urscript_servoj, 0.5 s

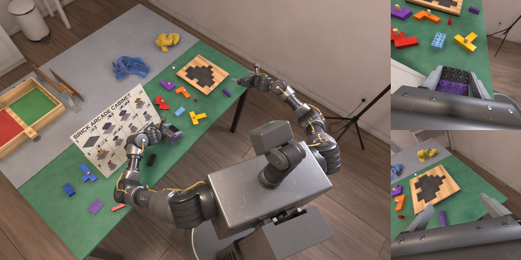R joints 42 36 -34 84 -34 -41 -115, 741 -321 135, 81 12 -57, 14 -99 0, 110. L joints 34 33 -35 90 -57 -14 -136, 582 151 48, 38 -67 -64, -87 -49 0, 63. Torso joints 716. Base. Camera -110 324 1297, 45 -20 -87, -35 -94 3
servoj([0.7289, 0.6254, -0.5906, 1.4606, -0.5904, -0.7074, -2.0058]) # right
rq_move(0) # right
servoj([0.5902, 0.5791, -0.6181, 1.5694, -0.9954, -0.2496, -2.3749]) # left
rq_move(110) # left
set_torso([0.716])
set_base([0.000, 0.000, 0.0000])

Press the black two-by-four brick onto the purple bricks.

servoj([0.7310, 0.6249, -0.5900, 1.4595, -0.5931, -0.7078, -2.0048]) # right
servoj([0.5897, 0.5851, -0.6175, 1.5919, -1.0012, -0.2587, -2.3572]) # left
rq_move(87) # left
set_base([0.000, 0.000, -0.0002])
